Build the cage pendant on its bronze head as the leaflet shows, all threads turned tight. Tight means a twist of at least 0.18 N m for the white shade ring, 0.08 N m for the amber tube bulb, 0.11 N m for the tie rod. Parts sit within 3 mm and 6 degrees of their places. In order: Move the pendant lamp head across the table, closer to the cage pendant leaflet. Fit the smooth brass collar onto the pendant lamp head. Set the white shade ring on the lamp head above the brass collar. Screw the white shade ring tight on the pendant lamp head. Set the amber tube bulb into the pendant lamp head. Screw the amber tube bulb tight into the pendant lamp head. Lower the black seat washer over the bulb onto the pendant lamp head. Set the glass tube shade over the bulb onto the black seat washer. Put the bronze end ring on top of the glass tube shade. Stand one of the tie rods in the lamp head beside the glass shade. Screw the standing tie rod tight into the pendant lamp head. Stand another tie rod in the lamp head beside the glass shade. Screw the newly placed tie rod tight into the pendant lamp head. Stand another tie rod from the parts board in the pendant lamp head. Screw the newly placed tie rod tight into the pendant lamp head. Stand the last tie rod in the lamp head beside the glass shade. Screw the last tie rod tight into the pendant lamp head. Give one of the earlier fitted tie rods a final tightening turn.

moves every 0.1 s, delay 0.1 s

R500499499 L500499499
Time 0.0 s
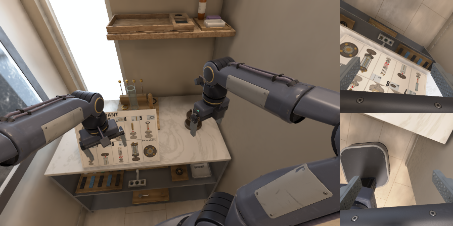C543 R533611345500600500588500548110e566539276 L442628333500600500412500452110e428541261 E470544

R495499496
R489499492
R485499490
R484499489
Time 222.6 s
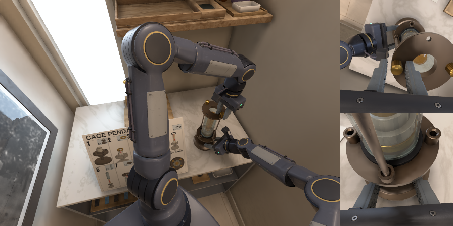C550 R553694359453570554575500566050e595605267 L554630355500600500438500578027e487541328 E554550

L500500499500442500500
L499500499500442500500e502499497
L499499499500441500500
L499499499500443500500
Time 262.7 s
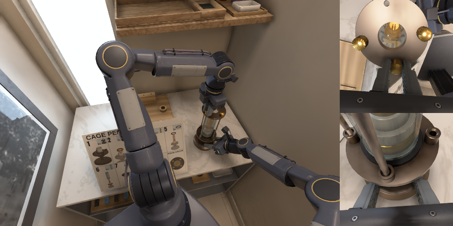C550 R553694359453570554575500566050e595605267 L539630358500600500536500407017e463560344 E554550

L500499498500499500509
hold
hold
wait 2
L500500499500496500500
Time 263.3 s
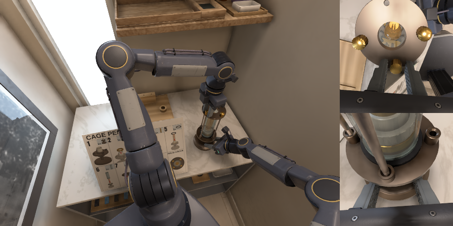C550 R553694359453570554575500566050e595605267 L539630358500600500537500407026e463559344 E554550

L500500499500476500500
L500499499500454500500
L499499499500444500500e506484487
L499499499500442500500
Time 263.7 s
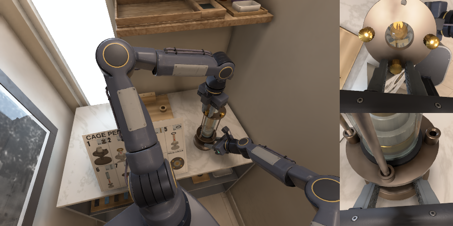C550 R553694359453570554575500566050e595605267 L539630358500600500567500426026e465556341 E554550

L500499500500442500500
L500499499501441500500
L500499499501443500500e507489489
L500499499500442500500
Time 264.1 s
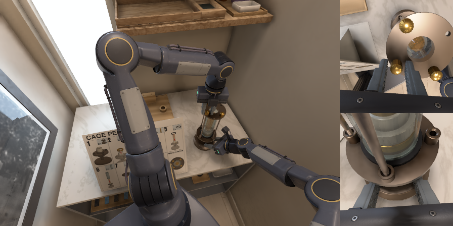C550 R553694359453570554575500566050e595605267 L539630358500600500599500515026e468548334 E554550

L500499499500442500500
L499499499500442500500
L500499499500443500500
L500499499500443500500e505496495
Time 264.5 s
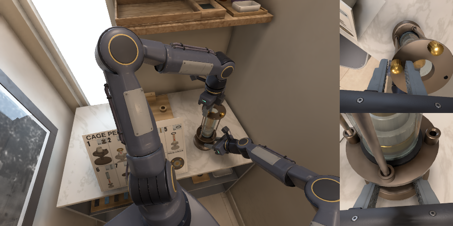C550 R553694359453570554575500566050e595605267 L539630358500600500560500580026e471545331 E554550

L500500499500443500500
L499500499500442500500
L500499499500443500500
L500499498500443500500
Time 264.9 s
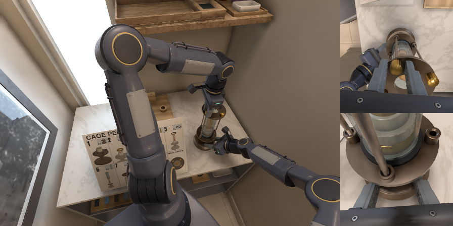C550 R553694359453570554575500566050e595605267 L539630358500600500478500597026e473542328 E554550

L500499499500442500500e503498498
L500499499500442500500
L500499499500442500500
L500499499500442500500
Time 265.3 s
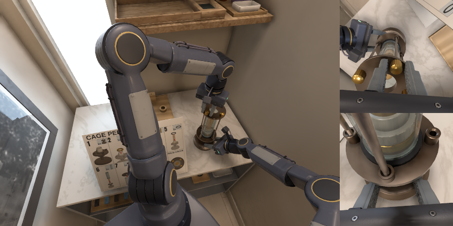C550 R553694359453570554575500566050e595605267 L539630358500600500411500545026e474541326 E554550

L499500499500441500500
L499500499500442500500
L500499499500442500500
L500499499500446500497e501500500
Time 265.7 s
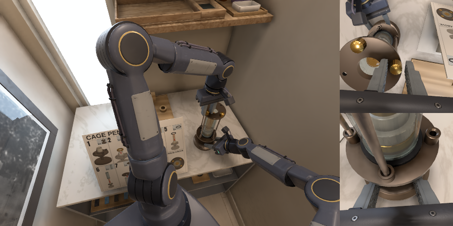C550 R553694359453570554575500566050e595605267 L539630358500600500408500460026e476539324 E554550

L500499499500467500500
L499500499500489500497
L500499499500498500497
L500499499500500500497
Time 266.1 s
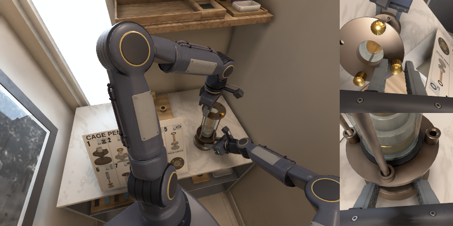C550 R553694359453570554575500566050e595605267 L539630358500600499440500420023e476539324 E554550

hold
L500499498500500500497
hold
L500499499500500500497
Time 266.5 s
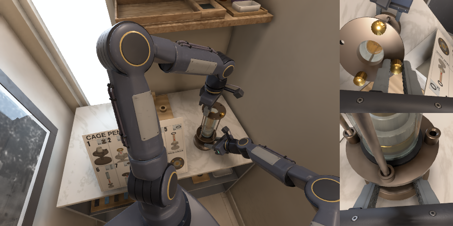C550 R553694359453570554575500566050e595605267 L539630358500600499440500420018e476539324 E554550

hold
L500499499500504500497
L500499499500525500497
L500500498500547500497
L500500498500556500497
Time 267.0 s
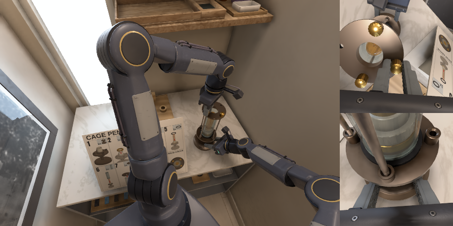C550 R553694359453570554575500566050e595605267 L539630358500600499428499430017e476539324 E554550

L500499499500558500497
L500499498500558500497
L500500498500558500497e495504505
L499500498500559500500
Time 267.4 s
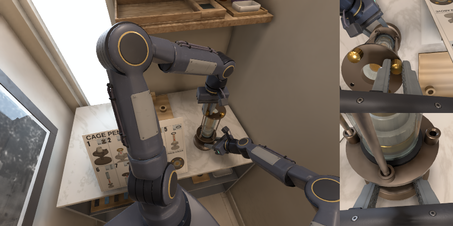C550 R553694359453570554575500566050e595605267 L539630358500600500400500508017e476540325 E554550

L499500499500558500497
L500499498500559500500
L500499498500557500497e495505507
L499499499500557500497
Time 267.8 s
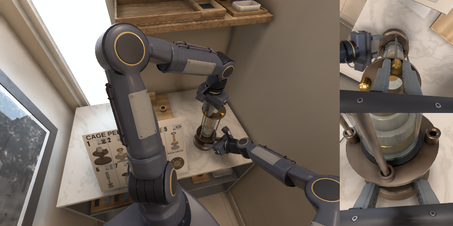C550 R553694359453570554575500566050e595605267 L539630358500600500444500583017e474541326 E554550

L499500499500559500500
L499500499500559500500
L499500499500558500497e494508509
L499500499500558500497
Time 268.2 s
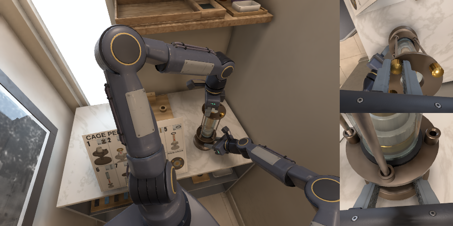C550 R553694359453570554575500566050e595605267 L539630358500600500537500593017e471544330 E554550

L499500499500558500500
L500500499500559500497
L500500499500558500497e493512513
L500500499500558500500
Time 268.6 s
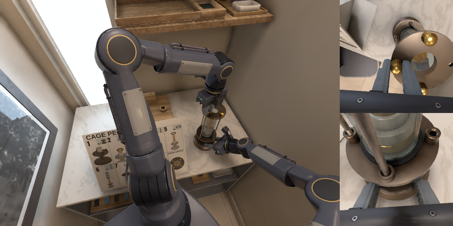C550 R553694359453570554575500566050e595605267 L539630358500600500591500541017e469547333 E554550

L499500499500558500500
L500500499500558500500e492516515
L500500499500559500500
L500500499500558500500
